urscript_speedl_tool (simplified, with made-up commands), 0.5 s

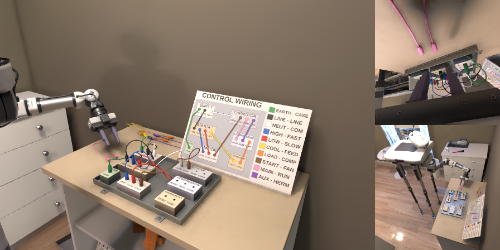R -308 484 965, 49 68 -55, 75 0 66, 36. Base. Camera 560, 0 39 92, 100 -1 0

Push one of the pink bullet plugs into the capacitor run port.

speedl(in_tool([0.012, 0.001, 0.009, 0.00, -0.01, -0.01]), a=5)
rq_move(173)
set_base([0.000, 0.000, 0.000])
